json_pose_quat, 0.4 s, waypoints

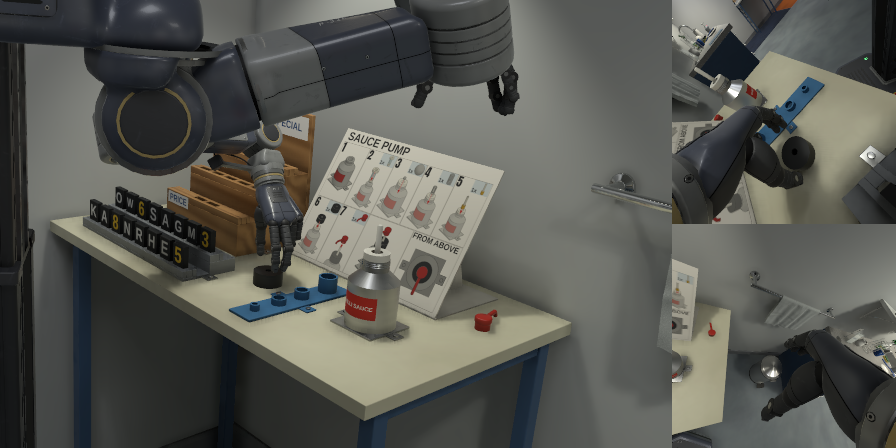R 490 63 436, 0 0 -100, 100 0 0, 96, tips 15 -12 123, 21 106 124, 4 106 125, -13 107 122, -28 104 102. L 316 500 55, 0 0 -100, -26 97 0, 76, tips 15 -1 125, 24 -92 125, 6 -92 125, -10 -40 66, -21 -39 60. Base. Camera 68 -1006 589, 23 93 -29, 97 -21 8
{"right": {"position": [0.490, 0.063, 0.436], "rotation": [0.000, -0.707, -0.707, 0.002], "gripper": 0.096, "thumb": [0.015, -0.012, 0.123], "index": [0.021, 0.106, 0.124], "middle": [0.004, 0.106, 0.125], "ring": [-0.013, 0.107, 0.122], "little": [-0.028, 0.104, 0.102]}, "left": {"position": [0.316, 0.500, 0.055], "rotation": [0.002, -0.131, 0.991, 0.000], "gripper": 0.076, "thumb": [0.015, -0.001, 0.125], "index": [0.024, -0.092, 0.125], "middle": [0.006, -0.092, 0.125], "ring": [-0.010, -0.040, 0.066], "little": [-0.021, -0.039, 0.060]}, "base": [0.000, 0.000, 0.000]}

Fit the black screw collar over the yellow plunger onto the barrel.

{"left": {"position": [0.315, 0.501, 0.048], "rotation": [0.001, -0.133, 0.991, 0.003], "thumb": [0.014, -0.001, 0.124], "index": [0.024, -0.093, 0.125]}}
